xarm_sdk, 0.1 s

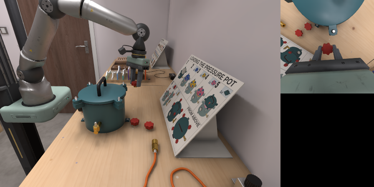R 593 -81 147, -10 -10 -99, -67 74 0, 35. Base. Camera 619 -741 396, 0 91 -42, 100 1 1
arm.set_servo_cartesian([592.6, -81.0, 147.5, -179.9, -8.1, -137.8])
arm.set_gripper_position(273)
base.move(0.0, 0.0, 0.0)

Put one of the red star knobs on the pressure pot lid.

arm.set_servo_cartesian([583.0, -82.8, 169.6, -180.1, -8.3, -117.2])
arm.set_gripper_position(1)
